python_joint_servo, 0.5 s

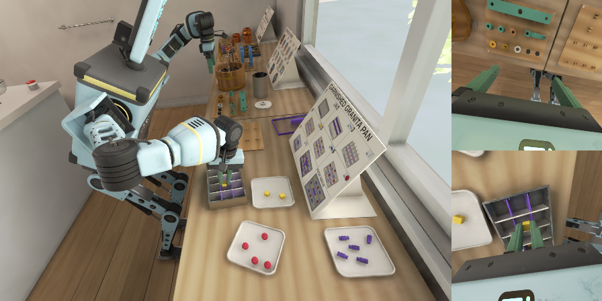R joints 141 59 -115 108 -77 86 -53, 458 -333 69, -17 -2 -99, -97 -15 17, 16. L joints 155 65 -94 121 -64 105 -121, 391 301 257, 1 0 -100, 0 -100 0, 110. Torso joints 339. Base. Camera 565 -932 659, -11 79 -60, 99 4 -13
right.servo_j([2.453, 1.038, -2.010, 1.887, -1.353, 1.509, -0.932])
right.gripper.move(0.016)
left.servo_j([2.710, 1.129, -1.635, 2.115, -1.115, 1.830, -2.104])
left.gripper.move(0.110)
torso.move(0.339)
base.move(0.000, 0.000, 0.000)

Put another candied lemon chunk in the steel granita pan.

right.servo_j([2.414, 1.032, -2.014, 1.881, -1.386, 1.464, -0.928])
right.gripper.move(0.013)
